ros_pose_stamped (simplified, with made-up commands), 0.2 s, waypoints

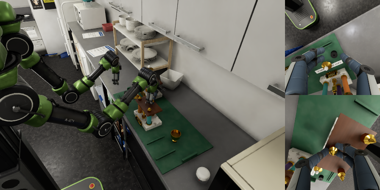R 677 1 1158, 0 0 -100, -86 -50 0, 15, tips 0 -17 144, 12 16 146, -12 15 146. L 567 342 1142, 0 0 -100, 55 84 0, 39, tips 0 28 145, 12 -28 147, -12 -28 146. Base. Camera 241 -701 1856, 36 70 -62, 89 -46 -1
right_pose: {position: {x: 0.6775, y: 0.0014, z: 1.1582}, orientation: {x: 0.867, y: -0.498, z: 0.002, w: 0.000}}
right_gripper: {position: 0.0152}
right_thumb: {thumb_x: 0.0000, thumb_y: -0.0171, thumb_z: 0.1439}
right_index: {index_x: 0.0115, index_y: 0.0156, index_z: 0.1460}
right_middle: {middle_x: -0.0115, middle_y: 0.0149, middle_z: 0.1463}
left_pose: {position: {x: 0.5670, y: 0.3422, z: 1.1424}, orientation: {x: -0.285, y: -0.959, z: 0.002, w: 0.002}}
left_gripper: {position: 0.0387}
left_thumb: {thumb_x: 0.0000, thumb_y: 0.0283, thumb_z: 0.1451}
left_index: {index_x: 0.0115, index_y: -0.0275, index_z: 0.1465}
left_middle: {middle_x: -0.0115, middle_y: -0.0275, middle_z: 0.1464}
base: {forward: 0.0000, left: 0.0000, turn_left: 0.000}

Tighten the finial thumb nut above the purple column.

right_pose: {position: {x: 0.6769, y: 0.0012, z: 1.1584}, orientation: {x: 0.937, y: -0.348, z: 0.000, w: 0.002}}
right_gripper: {position: 0.0163}
right_thumb: {thumb_x: 0.0000, thumb_y: -0.0180, thumb_z: 0.1439}
right_index: {index_x: 0.0115, index_y: 0.0164, index_z: 0.1460}
right_middle: {middle_x: -0.0115, middle_y: 0.0157, middle_z: 0.1463}
left_pose: {position: {x: 0.5670, y: 0.3422, z: 1.1423}, orientation: {x: -0.285, y: -0.959, z: 0.001, w: 0.002}}
left_gripper: {position: 0.0390}
left_thumb: {thumb_x: 0.0000, thumb_y: 0.0284, thumb_z: 0.1450}
left_index: {index_x: 0.0115, index_y: -0.0277, index_z: 0.1464}
left_middle: {middle_x: -0.0115, middle_y: -0.0275, middle_z: 0.1461}
base: {forward: -0.0001, left: 0.0001, turn_left: 0.000}
